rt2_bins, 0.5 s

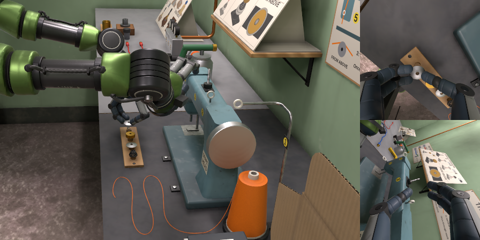R 608 -91 267, 55 83 -5, 20 -7 98, 29, tips 0 -24 145, 12 23 146, -12 23 146. L 498 149 38, 0 0 -100, 72 -70 0, 14, tips 0 11 130, 12 -21 130, -12 -20 131. Base. Camera 413 -1010 618, 18 88 -44, 98 -17 5

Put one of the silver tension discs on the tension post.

0 128 128 128 128 128 128 195 128 128 128 128 128 128 128 128 128 140 98 210 129 128 104 255 128 128 128 128 128 128 128 128 128 128 128 128
